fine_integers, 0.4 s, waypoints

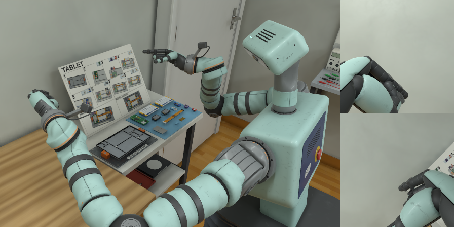R 496 63 415, 51 86 5, 86 -51 -7, 60, tips 13 -11 103, 13 88 104, 5 36 62. L 619 369 347, 68 -68 -26, -68 -46 -57, 0, tips 18 -37 67, 15 -39 104, 5 -37 62. Base. Camera -104 866 814, 46 -73 -52, -81 -58 10
49614,6332,41483,-15653,-8181,-15756,5992,1272,-1056,10323,1286,8758,10433,505,3633,6233,61855,36929,34703,18359,-15698,18527,0,1784,-3716,6736,1469,-3867,10409,517,-3673,6227,0,0,0

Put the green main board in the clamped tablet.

49574,6306,41377,-15629,-8185,-15761,6067,1258,-1031,10331,1273,8902,10420,504,3632,6221,62423,27513,29703,12360,-24593,16685,0,1877,-3829,6805,1409,-3932,10410,506,-3614,6246,15,43,1
